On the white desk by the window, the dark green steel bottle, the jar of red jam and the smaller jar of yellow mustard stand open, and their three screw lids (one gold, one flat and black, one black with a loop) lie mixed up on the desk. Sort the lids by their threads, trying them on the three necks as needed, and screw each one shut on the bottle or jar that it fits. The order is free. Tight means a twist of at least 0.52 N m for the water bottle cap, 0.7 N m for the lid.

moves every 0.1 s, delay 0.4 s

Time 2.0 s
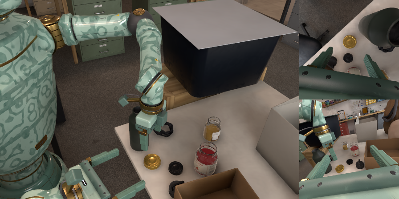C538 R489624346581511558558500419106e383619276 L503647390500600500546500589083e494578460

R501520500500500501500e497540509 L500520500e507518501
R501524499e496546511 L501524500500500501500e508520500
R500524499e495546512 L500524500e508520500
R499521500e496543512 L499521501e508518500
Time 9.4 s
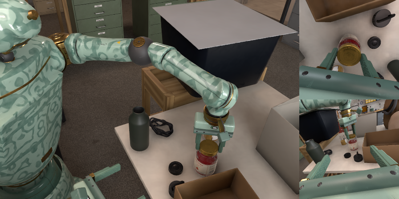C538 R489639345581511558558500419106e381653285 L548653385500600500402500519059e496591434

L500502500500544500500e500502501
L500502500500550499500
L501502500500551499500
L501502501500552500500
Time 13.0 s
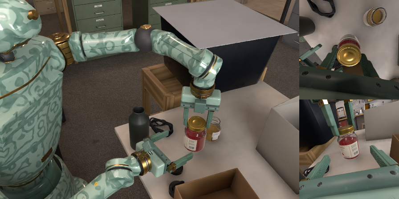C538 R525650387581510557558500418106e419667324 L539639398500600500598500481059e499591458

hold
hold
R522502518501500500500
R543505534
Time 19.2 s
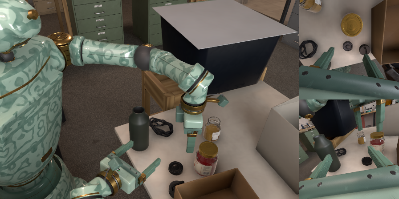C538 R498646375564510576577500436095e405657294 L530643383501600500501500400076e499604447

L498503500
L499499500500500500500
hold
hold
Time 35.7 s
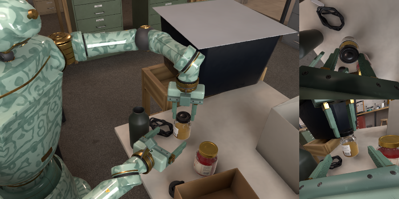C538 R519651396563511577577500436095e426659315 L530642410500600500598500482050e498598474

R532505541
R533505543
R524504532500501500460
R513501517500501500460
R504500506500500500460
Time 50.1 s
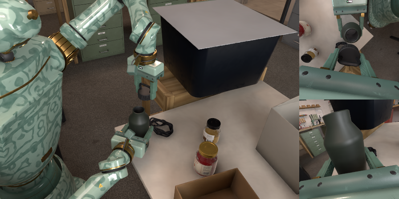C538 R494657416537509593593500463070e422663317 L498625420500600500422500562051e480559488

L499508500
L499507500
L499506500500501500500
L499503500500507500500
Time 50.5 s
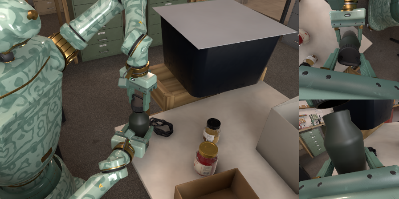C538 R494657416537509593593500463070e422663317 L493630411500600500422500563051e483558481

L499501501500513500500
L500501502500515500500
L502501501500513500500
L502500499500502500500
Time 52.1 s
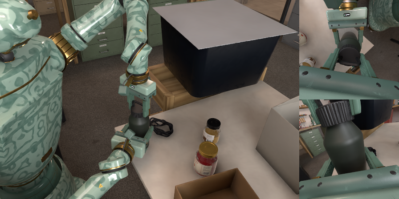C538 R494657416537509593593500463070e422663317 L492636411500600500422500563051e485560480

L500502500500552500500
L500502500500554499500
L500502500500555499500
L500502500500554499500
L500502499500554499500
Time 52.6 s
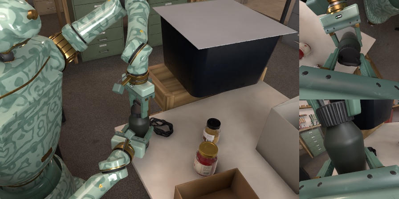C538 R494658416537509593593500463070e422663317 L492636411500600500439500579051e486564481

L501501499500553499500
L501501499500553499500
L500502500500554499500
L500502500499554499500
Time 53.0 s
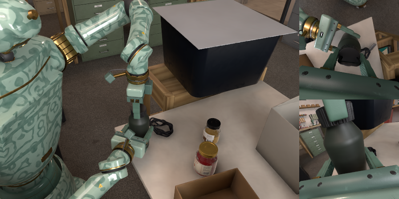C538 R494658416537509593593500463070e422663316 L492636411499600500525500597051e490572483

L500501499499554499500
L500501499500555499500e506522499
L500501499500555499500
L500501499499554499500
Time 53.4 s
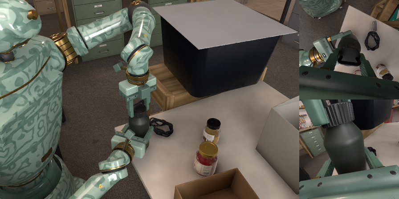C538 R494658416537508593593500463070e422663317 L492637411499600501582500558051e493579483

L500501499499554499500
L500501499499554499500
L500501499499553499500
L500501499499554499500
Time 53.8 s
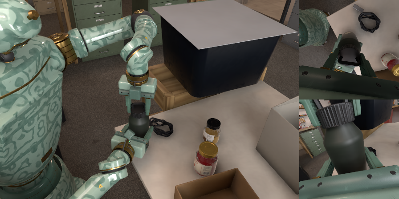C538 R494658416537508593593500463070e422663316 L492637411499600501598501480051e495588483

L500501499499554499500e502524496
L500501499499553499500
L500501499499554500500e501516497
L500501499499554500500e501507499
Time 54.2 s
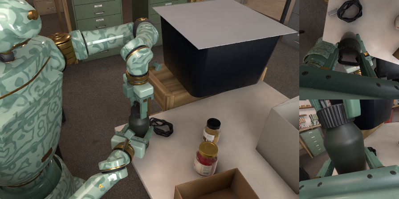C538 R494658416537509593593500463070e422663316 L492637411499600501544501410051e496595482

L500501499499554499500e500502501
L499501499499556499500e499502501
L499501499500554500500e500504500
L500501502501535499500
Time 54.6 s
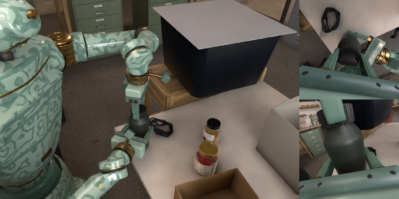C538 R494658416537509593593500463070e422663317 L492637411500600501475501403051e497602480

R498499499499497500490
R498499500499497500490 L500501501501507499500
R498499500500497500490
hold
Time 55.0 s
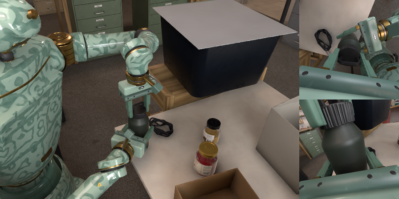C538 R495658416539508592592500461070e422663317 L492637411499600499414498449051e497603480

R498499500500496500500
hold
hold
hold
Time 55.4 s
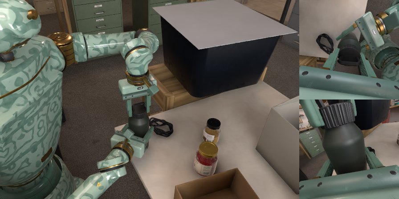C538 R495658416540509591592500460071e421663317 L492637411499600499406499466050e497603480

hold
R498499500499496500527 L500501501501504499528
hold
R498499500500497500500 L500501501
hold
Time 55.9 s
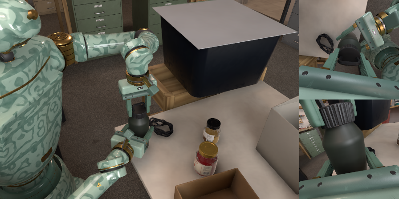C538 R495658416539508592592500460070e421663317 L492637411500600499406499466050e497603480

R495498491 L500488500
R489496472 L500469500e499468500
R484494459 L499457500e497458500
R483493457 L498455500e494457500
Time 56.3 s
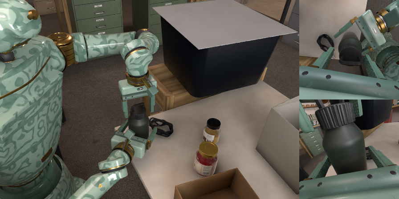C538 R494658416537509592593500463097e422663316 L493638411500600500405500468078e497604480

R484494459 L499458501e492460500
R484494459 L499459501e489459500
R486496467 L499468500e486461503
R492497484 L499484500e491477501
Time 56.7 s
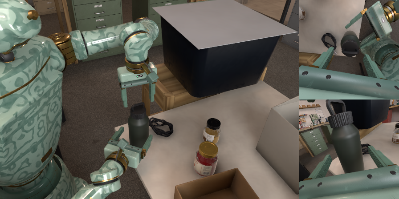C538 R490656405537509593593500463097e416662308 L493626411500600500405500469078e497592480

Le497493500
R501500501 L501500500
hold
hold
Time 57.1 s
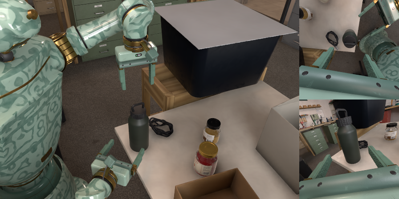C538 R483654388537509593593500463097e405659296 L492608411500600500405500469078e492574481

hold
hold
hold
hold
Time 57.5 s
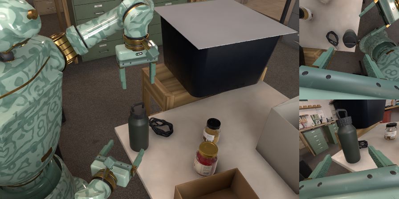C538 R483654388536509593593500464097e404659296 L493608411500600500405500469078e491573481

hold
hold
hold
hold
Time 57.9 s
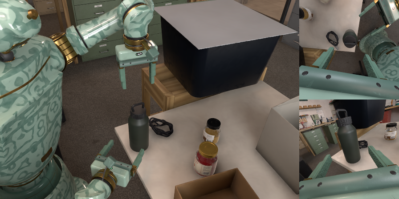C538 R483654388536509593593500464097e404659296 L493608411500600500405500469078e491573481

hold
hold
hold
hold
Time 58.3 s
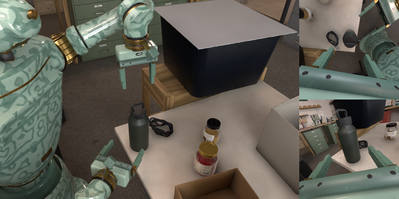C538 R483654388536509593593500463097e404659296 L493608411500600500405500469078e491573481

done
